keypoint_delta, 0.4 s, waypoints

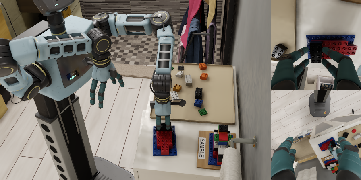R -166 777 918, 0 100 0, 55 0 83, 112, tips 19 -66 131, 19 66 131, -19 66 131, -19 -66 131. L 33 1006 967, -1 100 1, -5 1 -100, 33, tips 19 23 130, 19 -26 130, -19 -25 130, -19 23 130. Base. Camera 1062, -5 64 76, 100 8 0

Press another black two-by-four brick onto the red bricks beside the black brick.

R500500501500500499500500499 L500470540485500498515500502t500505501i500500500m500498501r500503501 B500500500
